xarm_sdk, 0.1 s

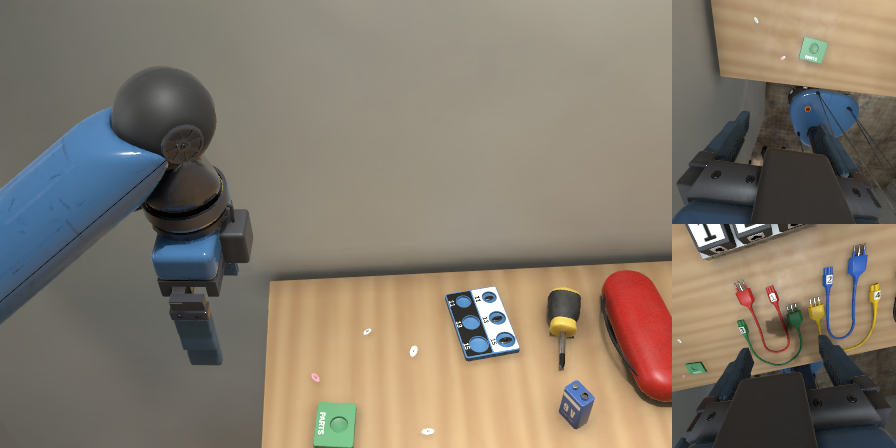R 530 44 147, 0 0 -100, 0 -100 0, 94. L 324 372 147, 0 0 -100, 0 -100 0, 94. Camera 494 -90 737, -8 69 -72, 100 5 -6
right.set_servo_cartesian([529.6, 44.2, 146.6, 180.0, 0.0, 0.0])
right.set_gripper_position(850)
left.set_servo_cartesian([323.6, 371.9, 146.7, -180.0, 0.0, 0.0])
left.set_gripper_position(850)

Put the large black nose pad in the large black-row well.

right.set_servo_cartesian([529.8, 44.2, 146.3, 180.0, 0.0, 0.0])
left.set_gripper_position(488)
